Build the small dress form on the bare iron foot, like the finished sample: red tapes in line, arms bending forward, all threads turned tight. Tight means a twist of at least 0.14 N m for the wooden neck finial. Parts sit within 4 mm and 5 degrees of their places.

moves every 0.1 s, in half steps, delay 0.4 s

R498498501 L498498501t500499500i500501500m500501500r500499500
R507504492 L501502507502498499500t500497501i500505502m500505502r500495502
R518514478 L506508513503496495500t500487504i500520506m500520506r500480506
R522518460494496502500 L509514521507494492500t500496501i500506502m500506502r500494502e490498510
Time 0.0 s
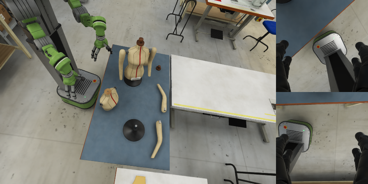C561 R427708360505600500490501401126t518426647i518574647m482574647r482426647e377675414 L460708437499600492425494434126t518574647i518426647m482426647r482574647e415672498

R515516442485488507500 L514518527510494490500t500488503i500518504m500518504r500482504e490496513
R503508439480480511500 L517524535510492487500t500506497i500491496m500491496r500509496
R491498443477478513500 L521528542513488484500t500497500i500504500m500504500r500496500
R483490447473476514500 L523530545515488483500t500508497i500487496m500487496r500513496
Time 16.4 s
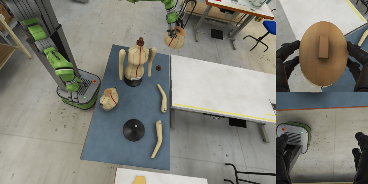C561 R431712351505600500488500401126t518426647i518574647m482574647r482426647e381673407 L598661471556579477443517419083t519552647i518453647m482447646r482555646e486619498

B516444470
B518440468
B518439466
B518439466
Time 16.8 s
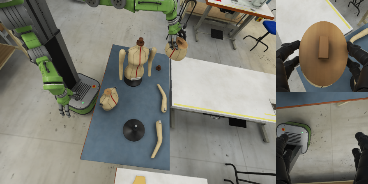C561 R423713328505600500482501402126t518426647i518574647m482574647r482426647e377674390 L597662435555579473438517424083t519552647i518453647m482447646r482555646e487619474

B518440467
B517443470
B515448472
B514454475
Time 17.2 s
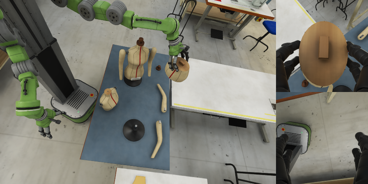C561 R407713296505600500472501404126t518426647i518574647m482574647r482426647e368673363 L591661386552579468431517430083t519552647i518453647m482447646r482555646e486619436

R498496507 B512462479
B509471484
B506481489
B503491495
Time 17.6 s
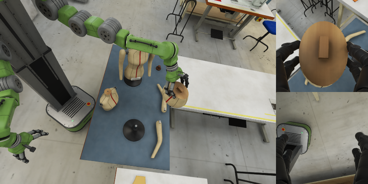C561 R390713267505600500463501407126t518426647i518574647m482574647r482426647e356673337 L581661339549580464424518437083t519552647i518453647m482447646r482555646e481619398

hold
hold
hold
hold
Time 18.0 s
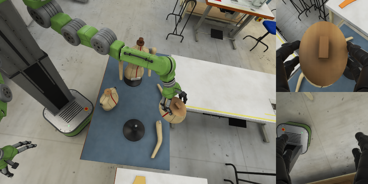C561 R380713254505600499459501409126t518426647i518574647m482574647r482426647e349673324 L575661318547579462422518440083t519552647i518453647m482447646r482555646e476619378

hold
hold
hold
hold
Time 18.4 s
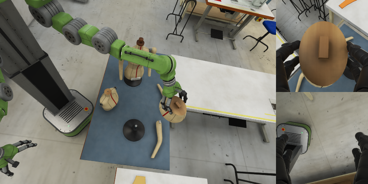C561 R381712255505600499459501409126t518426647i518574647m482574647r482426647e349673324 L576661320547579461422517440083t519552647i518453647m482447646r482555646e476619378

hold
Re502498496 L483512501498500501500e497528500
Re502496496 L469528494495502504500e490554500
L456544487494504505500
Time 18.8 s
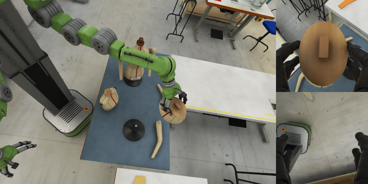C561 R381713254505600499459501409126t518426647i518574647m482574647r482426647e349674323 L575661318547579462422517440083t519552647i518453647m482447646r482555646e476619378

L447550481492504506500
L437560479492504506500
L431558478492504506500
L427556479492504506500
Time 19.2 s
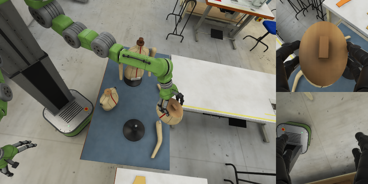C561 R381713255505600499459501409126t518426647i518574647m482574647r482426647e349673323 L571666318545579459421514441083t519552647i518453647m482447646r482555646e475625378

L427554482492504506500
L423554484494504505500t499475498i501541492m501544493r501451492
L423554487493502503500
L425552493494502502500
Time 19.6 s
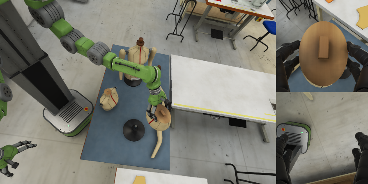C561 R381713255505600499459501409126t518426647i518574647m482574647r482426647e349673323 L558679312540579454419507442083t519552647i518453647m482447646r482555646e467642379

L430548499496502501500
L446540502
L461530503498502501500
L480514503
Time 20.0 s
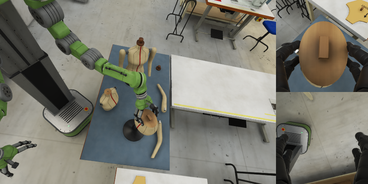C561 R381713255505600499459501409126t518426647i518574647m482574647r482426647e349673323 L541692309537578449417502444083t518552647i518453647m482447646r482555646e456657381

hold
hold
hold
L498506501
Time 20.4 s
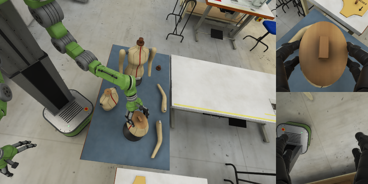C561 R381713255505600499459501409126t518426647i518574647m482574647r482426647e349673323 L531700309536577447417501444083t518552647i518453647m482447646r482555646e446667385

L499514498
L499510498
L498502501
L500504503498500501500
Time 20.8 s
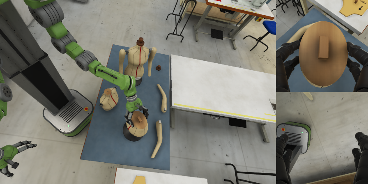C561 R381713255505600499459501409126t518426647i518574647m482574647r482426647e349673323 L531701309536577447417500445083t518552647i518453647m482447646r482555646e446668385

L498506504
L497506502
L497506502
hold
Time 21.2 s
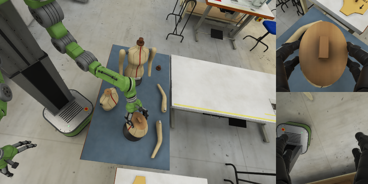C561 R381713255505600499459501409126t518426647i518574647m482574647r482426647e349673323 L531704309535577447417500445083t518552647i518453647m482447646r482555646e446668385

hold
hold
hold
hold
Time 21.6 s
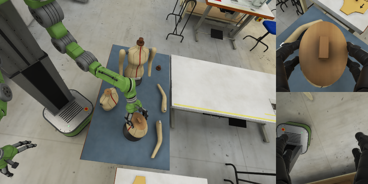C561 R381713255505600499459501409126t518426647i518574647m482574647r482426647e349673323 L531706309535577447417500445083t518552647i518453647m482447646r482555646e446669385

hold
L496496501
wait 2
L497516502
L497534502
L496544501
L496542501t500474498m501544493
L496532501
L496520501
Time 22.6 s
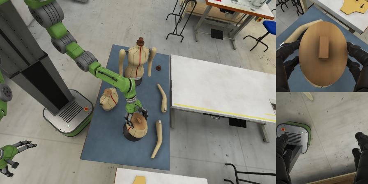C561 R381713255505600499459501409126t518426647i518574647m482574647r482426647e349673323 L531707309535577447417500445083t518552647i518453647m482446646r482555646e445670385

L496508501r501450492
L496502501500500503500t500481499i500532495m500534496r500462496
Lt500493501i500511500m500512501r500487501
L496498501t500501500i500499500m500499500r500501500
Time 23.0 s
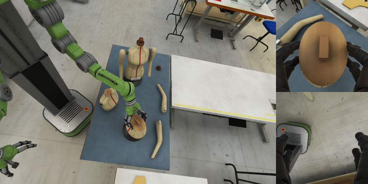C561 R381713255505600499459501409126t518426647i518574647m482574647r482426647e349673323 L531716309535577447417500445083t518552647i518453647m482446646r482555646e445672386

Lt500501500i500499500m500499500r500501500
Lt500502500i500499500m500499500r500502500
L497498502500500500500t500503500i500499500m500499500r500502500
Lt500506499i500494500m500496500r500506500
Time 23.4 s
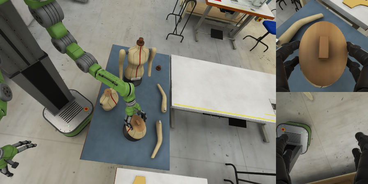C561 R381713255505600499459501409126t518426647i518574647m482574647r482426647e349673323 L531717308535577447417500445085t518552648i518451647m482445646r482556647e445672385

Lt500510499i500485500m500490500r500510500
Lt500512499i500482499m500488500r500512500
Li500489500m500493500r500507500
Lt500504500m500499500r500501500
Li500501500
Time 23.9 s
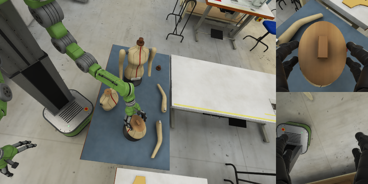C561 R381713255505600499459501409126t518426647i518574647m482574647r482426647e349673323 L530717308535577447417500445095t518557647i518446647m482441646r482560647e445672385

R502502496 L498496504i500501500
R509510480 L495490507
R522518467500498497500t500504500i500496500m500496500r500504500 L492484512
R548520464499490493500t500509500i500491500m500491500r500509500 L488476517
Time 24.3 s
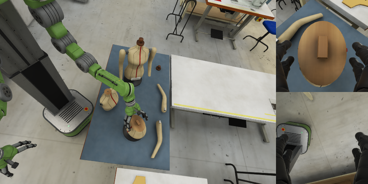C561 R381713255505600499459501409126t518426647i518574647m482574647r482426647e349673323 L530717308535577447417500445119t518567646i518432647m482432646r482568647e445672385

R573514473498480488500t500512500i500488500m500488500r500512500 L486470521
R586504495500474484500t500510500i500489500m500489500r500511500 L483466524
R591496517501470482500t500507500i500489500m500489500r500511500 L483464527
R592490532501468482500t500506500i500489500m500489500r500511500 L482460529
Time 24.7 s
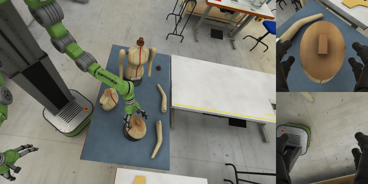C561 R385716249506600500461502408126t518428647i518571647m482571647r482429647e351674319 L529715310535577447417500445118t518567647i518433647m482433646r482567647e444673386

R587488538501466482500t500505500i500489500m500489500r500511500 L484460531498500501500
R583488546502466483500t500506500i500489500m500489500r500511500 L496464537494498502500
R578484553502466483500t500507500i500496500m500496500r500504500 L510470541488498504500
R576482560502466483500t500508500i500496500m500496500r500504500 L519478543487498506500
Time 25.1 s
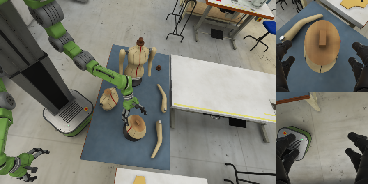C561 R404717249517599503481506402101t518441647i518557647m482557647r482443647e356675313 L526707315535577447417500444118t518567647i518433647m482433646r482567647e440673390

R574482564502466486500t500509500i500497500m500497500r500503500 L525486544487496506500
R569482568503466488500t500502500i500490499m500490499r500510499 L525488541488496504500
R566480570504466486500t500497500i500500499m500500499r500500499 L520490535490498503500
R561480574504466486500t500501500i500500499m500500499r500500499 L514490527493498503500
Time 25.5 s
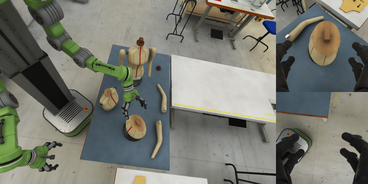C561 R423714259527596510507508401083t518449647i518547647m482547647r482453647e360674312 L526700323534574443418495444118t518567647i518433647m482433646r482567647e439673394

R557480577504466489500i500503500m500503500r500497500 L509492521494498502500
R555480579504466489500t500504499
R552480578506466488500
R549482581507464489500
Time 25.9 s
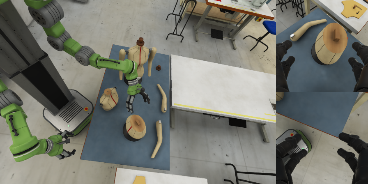C561 R439710274532593519534508406075t518452647i518542646m482542646r482458646e365673314 L532698331533571437419487442118t518567647i518433647m482433646r482567647e441673399

R546482581505464491500
R545484582505466491500
R543484583507466492500 L497498502
R542484582508466491500
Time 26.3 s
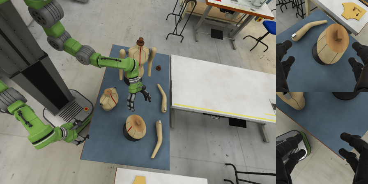C561 R451706292532590531558507419073t518456646i518544646m482544646r482456646e370671316 L533697333533570436420485442118t518567647i518433647m482433646r482567647e442672400

R541484580508466491500
R537488578508466491500
R536490577508466491500
R533490573508466491500
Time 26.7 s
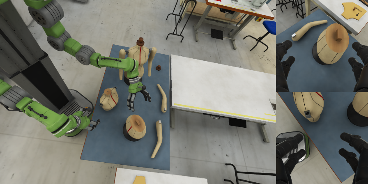C561 R462703311527586542578506437073t518456646i518544646m482544646r482456646e377668318 L533697333533570436420485442118t518567647i518433647m482433646r482567647e441672400

R532492572509466493500
R528496567508466494500
R525496560508470494500
R517496547508476494500
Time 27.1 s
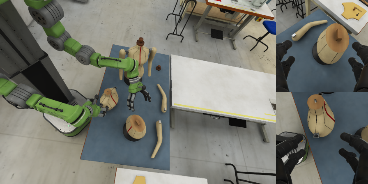C561 R471700328520582554592504460073t518456646i518544646m482544646r482456646e385666320 L533697333533570436420485442118t518567647i518433647m482433646r482567647e441672400

R511498532505484496500 L497498500
R504498515
R498498504500498497500
hold
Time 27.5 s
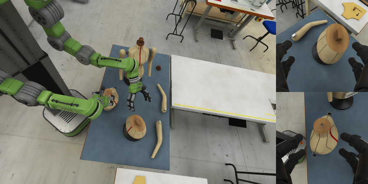C561 R478699344508577563599501486073t518456646i518544646m482544646r482456646e398661322 L533697333533570436420485442118t518567647i518433647m482433646r482567647e441672400

R496498498
hold
hold
R496498498
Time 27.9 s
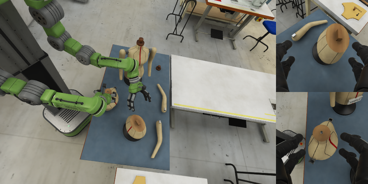C561 R478699346506577564599500490073t518456646i518544646m482544646r482456646e399660323 L533697333533570436420485442118t518567647i518433647m482433646r482567647e441672400

R496498498 L498498497
hold
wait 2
R497512510
R499524521
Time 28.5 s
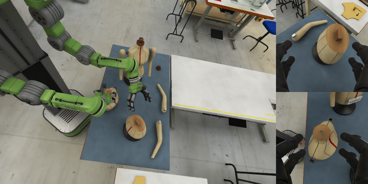C561 R478699346507577564599500490073t518456646i518544646m482544646r482456646e399660323 L533697333533570436420485442118t518567647i518433647m482433646r482567647e442672400

R500532528500502500500
R500532528t500503500i500497500m500497500r500503500
R499528524t500509500i500491500m500491500r500509500
R499520518502500499500t500512500i500488500m500488500r500512500
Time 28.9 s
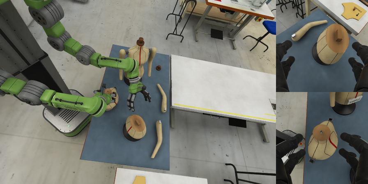C561 R478700347507577564599500490073t518456646i518544646m482544646r482456646e399661323 L533697333533570436420485442118t518567647i518433647m482433646r482567647e442672400

R500518516t500512500i500488500m500488500r500512500
R498514514t500511500i500488500m500488500r500512500
Rt500503500i500495500m500495500r500505500
R497500502t500513496i500479494m500479494r500521494
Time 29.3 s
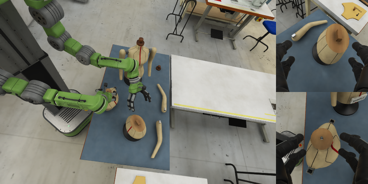C561 R479707353507577564599500489067t518459646i518542646m482542646r482459646e398665326 L533697333533570436420485442118t518567647i518433647m482433646r482567647e442672400

Rt500526490i500463484m500462483r500539483
Rt500534484i500453474m500452473r500549473
hold
Rm500454475
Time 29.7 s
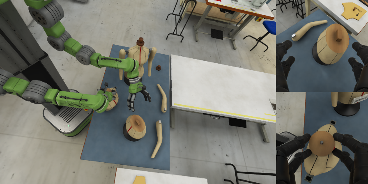C561 R479710355507577564599500489042t518471646i518529647m482530647r482470646e398666327 L533697333533570436420485442118t518567647i518433647m482433646r482567647e442672400

Rr500547475
Rt499531486
hold
hold
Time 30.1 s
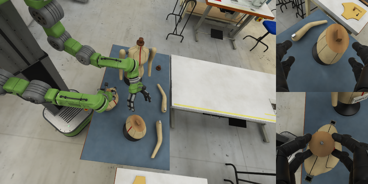C561 R479711355507577564599500489036t519474645i518526646m482527645r482472645e398666327 L533697333533570436420485442118t518567647i518433647m482433646r482567647e442672400

R498476501 L502492509500498500500
R497454500 L508486519500496500500
R497434490499506498500 L511480530503494500500
R491426476496516498500 L514476537504494499500
R491426463493524498500 L517468543504492499500
R493434457492530499500 L517464547504490499500
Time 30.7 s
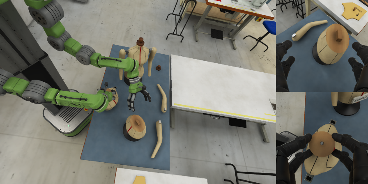C561 R479709356507577564599500489035t519475645i518526646m482527645r482472645e398666327 L533697334533570436420485442118t518567647i518433647m482433646r482567647e442672400

R495434455492534499500 L517466553506488501500
R498436458493534501500 L514466553506488501500
R503438462493534501500 L510470548506488501500
R505440465493534501500e498484497 L508474542508490501500
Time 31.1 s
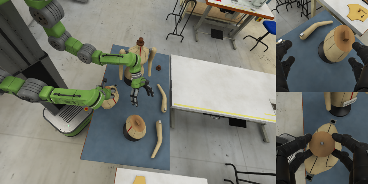C561 R479695351515579560598499478035t519475645i518526645m482527645r482472645e395661326 L537692342537571440423487438118t518567647i518433647m482433646r482567647e443670402

R507438467496536501500 L506478533507492502500
R509440467497536500500 L502484524504494502500
R512440470497534500500 L498490514
R512442473497534500500
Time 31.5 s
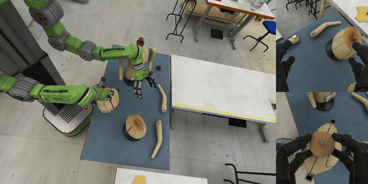C561 R480682341529582549588497453035t519475645i518526645m482527645r482472645e390658325 L541685353541573446429489430118t518567647i518433647m482433646r482567647e445667404

R513444474497536500500
R516446475499536498500
R520448477499536498500
R523452477499534498500
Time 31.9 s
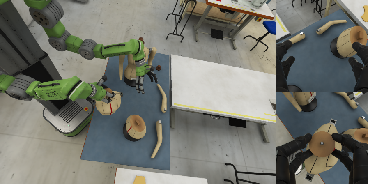C561 R483669334540584537573496431035t519475645i518526645m482527645r482472645e391653325 L543682359543576450432490427118t518567647i518433647m482433646r482567647e446664405

R524456478500534497500
R528460480500536497500
R531464481500536497500
R531468481500536497500
